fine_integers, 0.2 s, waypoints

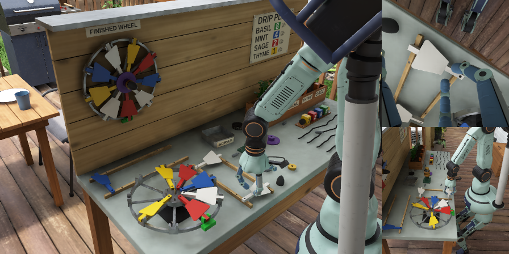R 226 7 904, -2 -10 -99, 24 97 -10, 84, tips 0 -108 131, 19 10 147, -19 10 146. Base. Camera -97 822 1607, 50 -71 -49, -82 -58 0
22628,726,90403,-3739,-31030,1623,8418,0,-10790,13133,1854,1011,14672,-1871,1008,14619,0,0,0

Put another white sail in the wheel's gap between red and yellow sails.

22628,726,90303,-3785,-31029,1628,8411,0,-10715,13129,1902,1014,14686,-1920,1003,14641,-18,-12,0
